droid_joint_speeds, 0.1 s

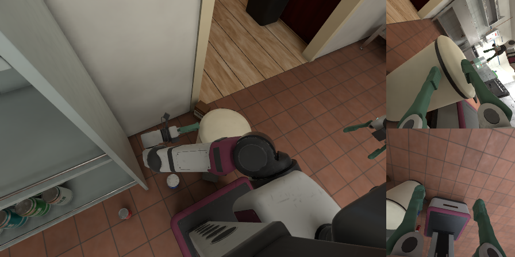R joints 90 -8 26 -164 108 -148, 520 84 547, 0 0 -100, 0 -100 0, 100. L joints -52 34 56 5 87 -81, 64 478 360, 99 -15 -4, -1 -31 95, 44. Torso joints 265. Camera -173 164 1134, 26 36 -90, 88 -47 7

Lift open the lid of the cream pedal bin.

[0.00, 0.00, -0.01, 0.00, 0.00, 0.00, 0.00, -0.09, -0.04, 0.30, -0.01, -0.21, -0.06, 0.56, 0.000]
